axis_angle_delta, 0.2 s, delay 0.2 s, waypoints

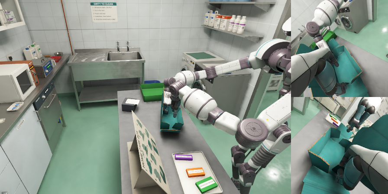R 751 -123 33, 13 1 -99, 14 99 2, 0, tips 24 46 133, 28 65 135, 9 56 77. L 699 56 149, 7 16 -98, -1 99 16, 43, tips 23 -14 150, 21 -102 151, 8 -54 93. Base. Camera 823 1062 843, 7 -87 -50, -100 -9 1

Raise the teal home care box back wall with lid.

right position: -0.2 0.1 -1.2; rotation: 0.39 0.66 0.64 1.2; gripper: 0.0; thumb: 0.3 1.4 -0.6; index: 0.3 -1.2 -0.8; middle: 0.0 0.0 0.1
left position: -1.7 5.7 1.6; rotation: 0.92 -0.39 0.09 11.3; gripper: 4.4; thumb: -0.2 0.0 -0.1; index: 0.0 -0.1 0.1; middle: 0.0 0.0 0.0
base: 0.0 0.0 0.0
